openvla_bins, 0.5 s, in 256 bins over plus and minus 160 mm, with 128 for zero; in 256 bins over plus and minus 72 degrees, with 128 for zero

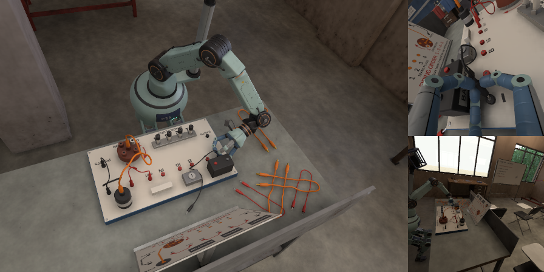R 53 80 1187, -77 63 -10, -7 6 100, 8, tips 0 -10 130, 14 7 131, -9 3 130. Base. Camera 1047, 10 -61 -79

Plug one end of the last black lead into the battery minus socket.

133 125 130 128 128 128 0 128 126 129 130 130 130 126 129 130 128 128 128
